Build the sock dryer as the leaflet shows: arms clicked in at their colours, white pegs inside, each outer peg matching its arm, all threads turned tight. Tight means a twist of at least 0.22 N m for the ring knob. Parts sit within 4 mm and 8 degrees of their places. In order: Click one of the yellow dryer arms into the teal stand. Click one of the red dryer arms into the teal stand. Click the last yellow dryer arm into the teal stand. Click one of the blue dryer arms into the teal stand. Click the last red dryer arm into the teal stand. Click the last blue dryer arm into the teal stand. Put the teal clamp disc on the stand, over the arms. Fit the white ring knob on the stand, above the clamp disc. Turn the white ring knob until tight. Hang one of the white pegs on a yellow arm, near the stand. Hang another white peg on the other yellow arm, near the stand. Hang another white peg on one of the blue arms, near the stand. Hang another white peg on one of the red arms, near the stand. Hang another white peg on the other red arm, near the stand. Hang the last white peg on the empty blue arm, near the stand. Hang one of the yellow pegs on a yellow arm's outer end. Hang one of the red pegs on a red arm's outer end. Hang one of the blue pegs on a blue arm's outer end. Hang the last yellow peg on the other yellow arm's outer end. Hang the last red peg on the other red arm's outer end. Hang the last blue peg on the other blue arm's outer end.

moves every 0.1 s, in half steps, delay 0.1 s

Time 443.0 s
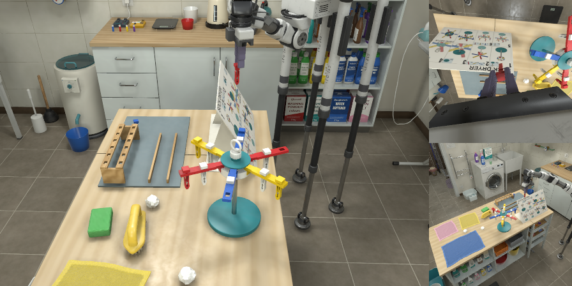C535 R522622538500600500526500403019e531602620

B504522507
B505529509
B505534510
B506537511
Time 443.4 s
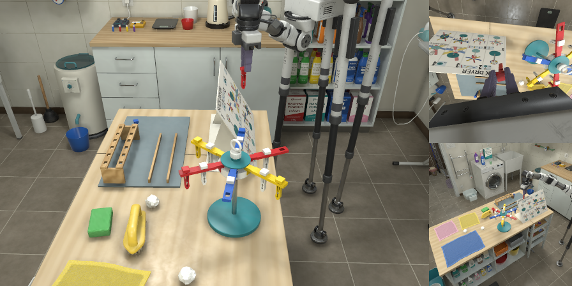C535 R528623528500600500527500404019e535602610

B507539511
B507539512
B507539512
B506537511
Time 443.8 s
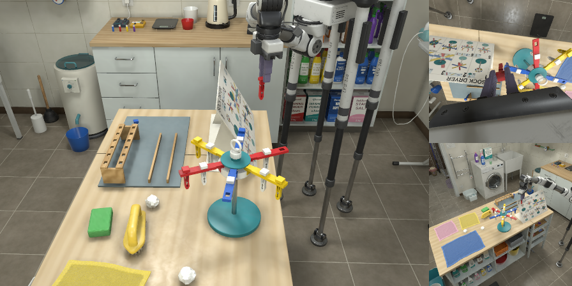C535 R540623509500600500531500405019e546602591

B506533510
B505528509
B504523507
B503516505
